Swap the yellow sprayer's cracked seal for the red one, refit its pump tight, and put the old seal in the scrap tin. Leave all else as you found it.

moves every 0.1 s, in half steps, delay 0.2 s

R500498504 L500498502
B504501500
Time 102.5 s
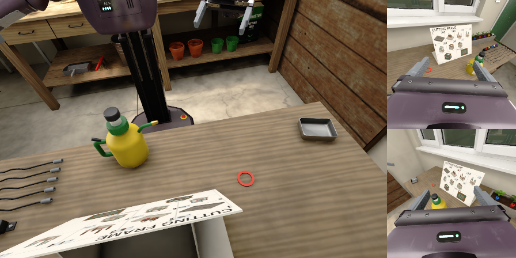C550 R387545345578532446442502418110e305568435 L514559383464535413407495537110e543584498

B514502500
B527503501
R502504492 B538505501
B543506501
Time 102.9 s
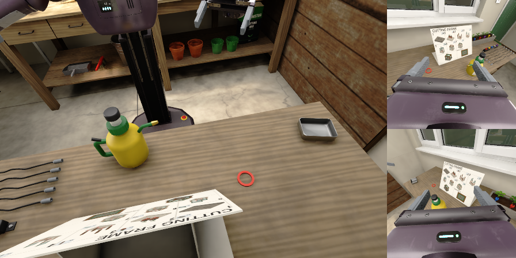C550 R387544343578532446442502418110e306568432 L515558381464534413407495537110e544584495

B541505501
B534504501
B523503500
B510502500
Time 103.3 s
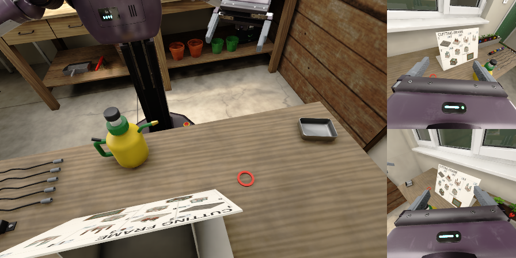C550 R394546322578533447443503418110e311568415 L521559361464535414407495536110e550583479

hold
hold
hold
hold
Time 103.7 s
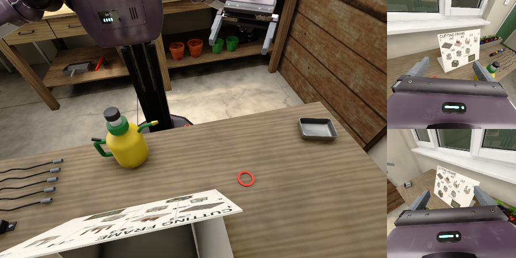C550 R395545320578532447443502418110e313568409 L522558359464535413407495536110e551584473

hold
hold
L500498506
hold
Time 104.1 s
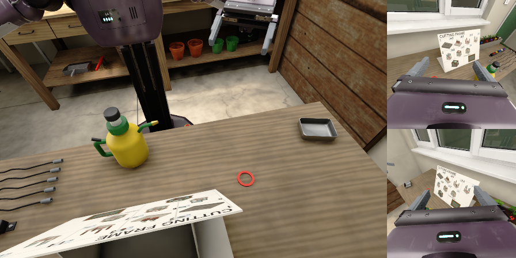C550 R395545319578533447443503418110e313568409 L522559358464535413407495536110e552584473

hold
R508518510500492502470 L478504501504500498460
R517542520502484504500 L450512501510502494460
R525566531504474504500 L420518500518504490460
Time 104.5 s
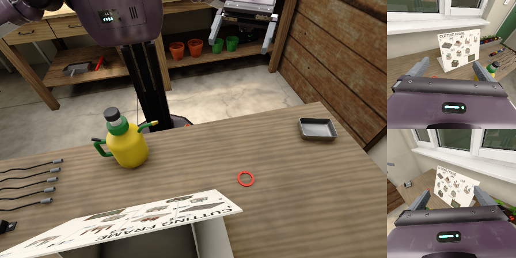C550 R395545320578533447443502418110e313568409 L522559358464535413407495536110e551584473

R531582539502468504500 L402522502526504489463
R529574535502470500500 L414520504526504491500
R521556529500476498500 L434518506522504493500
R519548526500480500500 L446514507520502493500
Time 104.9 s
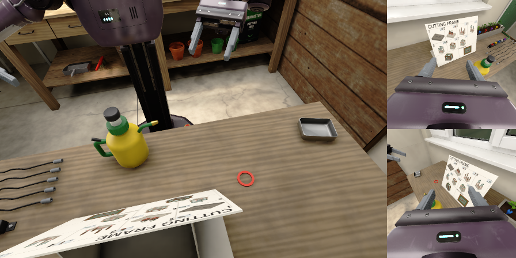C550 R402561326586536464461502408080e314571411 L504563358465551421408496538068e560568468

R521546527500480500500 L450514507522502493500
R523554529500476496500 L436514504520504493500e471328455
R527570535500472494500 L414518502518504490500e456354419
R533582539498468492500 L398522499518504488500e441374392
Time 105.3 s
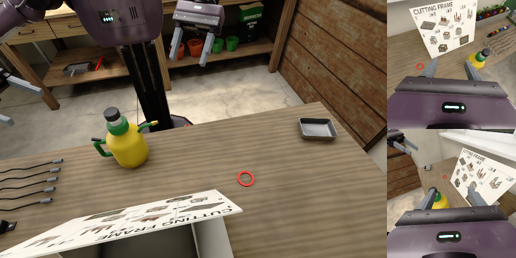C550 R407572332591535479477503403080e315574411 L492567359468565431408495538066e563531464

R535590543496464486500 L388522499514504488500e419386384
R537588545496464484500 L382524501510504490500e403404384
R539574541496472486500 L382524503512504490500e403444374
R537554531496480488500 L394524505516504490500e425506362
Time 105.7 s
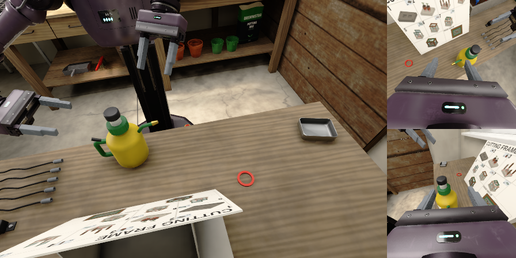C550 R414591340596526503503502400080e318578409 L469572358473576441408499540066e550501443

R528528519 L426520502512504494500e469572367
R518508508500496500500 L468510499506502498500e503600400
R516502506500498500500 L494502502e511586440
R514502508 Le507550470
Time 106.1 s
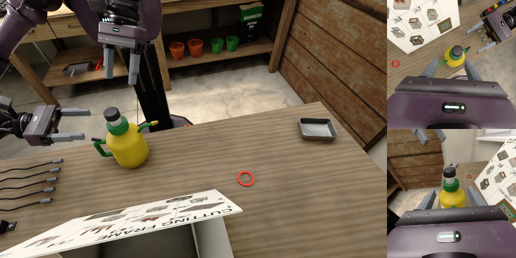C550 R420601345597519515515500401080e323583406 L448577358477583449409500542066e535501414

R510502508
hold
L500500502
hold
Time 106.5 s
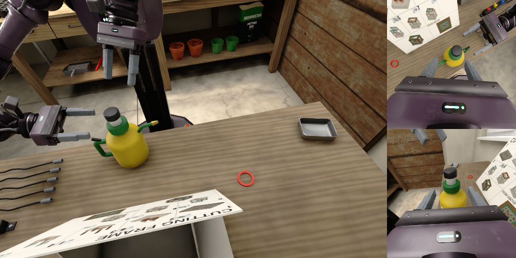C550 R423602346597519516516500401080e324584405 L448577358477583449409500542066e536513406

hold
hold
hold
R502498504 L502498504
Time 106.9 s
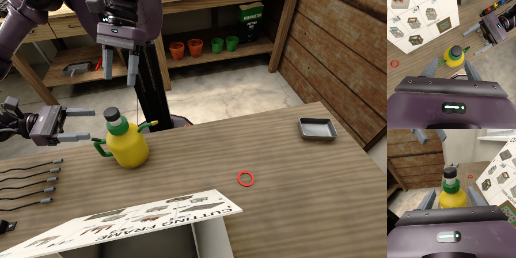C550 R423602346597519516516500401080e324584405 L448577358477583449409500542066e536513406

R502498506 L502498506
hold
hold
R502498502
hold
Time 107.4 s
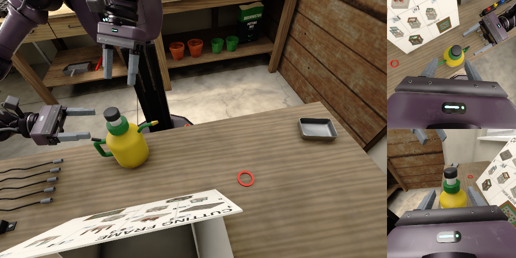C550 R423602346597519516516500401080e324584405 L448577358477583449409500542066e536512406

L504498502
L508498500500498500500
L516498496498498498500
L528496491496496496500
L540494487496494494500e507486520
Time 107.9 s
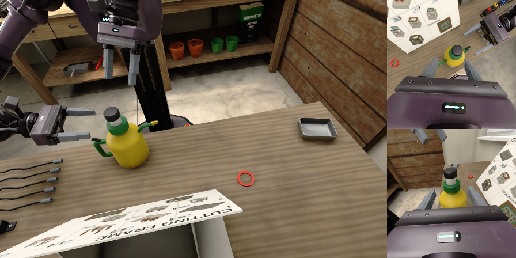C550 R423602346597519516516500401080e324584405 L449577358477583449409501541066e536512407

L550490483496492492500e509480526
L558486481494490490500e511480528
L571484480492488488500e513480532
L581482478492486488500e517480538
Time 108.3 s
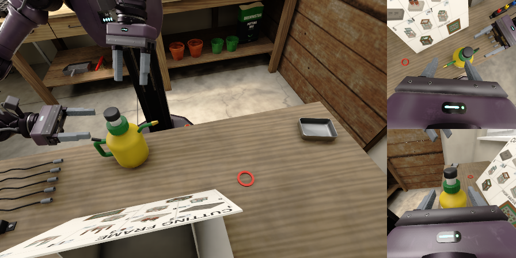C550 R423602346597519516516500401080e324585405 L459576354485583446407507537066e539510411

L589478480494482490500e519480544
L596474482492482490500e521482551
L604470487492482488500e521484557
L610468493494480490500e520486561
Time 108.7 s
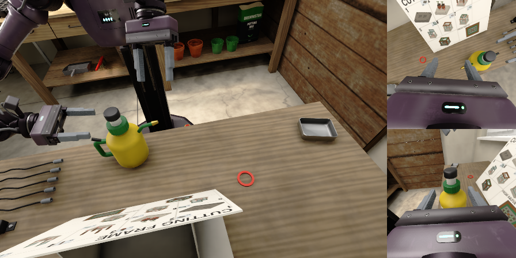C550 R423602346597519516516500401080e324585405 L477571349498580440405516525066e543505420

L612468499494478492500e522492563
L614468505494478494500e522496565
L612470513494478496500e522502567
L610472519494478498500e522510569
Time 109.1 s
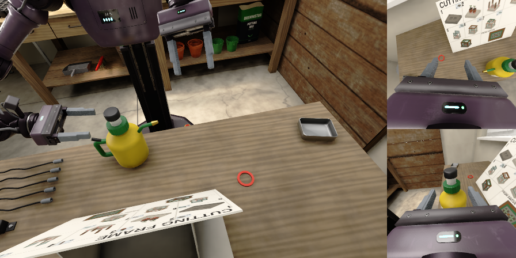C550 R423602346597519516516500401080e324585405 L501565347513577438403524509066e548503434

L603478525496480500500e520518567
L593486530496482504500e520524565
L585494532496484506500e520532561
L573500532498486508500e519536554
